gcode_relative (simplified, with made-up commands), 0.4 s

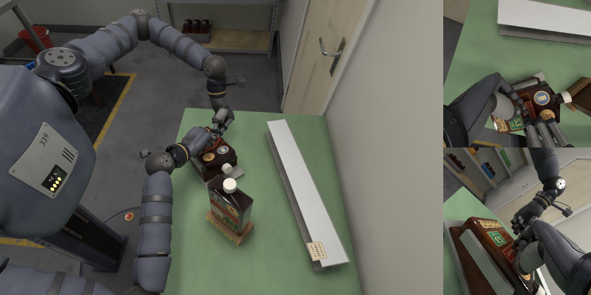R 411 226 105, 45 33 -83, 21 86 46, 0, tips 21 44 81, 19 50 125, 6 44 75, -10 40 66, -22 39 60. L 439 265 106, -29 -76 -59, -54 -38 75, 0, tips 16 -30 124, 18 -43 123, 7 -45 62, -10 -42 56, -21 -42 51. Camera 508 -240 726, -7 59 -80, 100 8 -3

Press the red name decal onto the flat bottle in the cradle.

T1 M100 (index) 0.2 -1.3 -0.9
T2 G91 G1 X2.1 Y1.4 Z-0.2
T2 M100 (thumb) -0.3 1.1 0.5
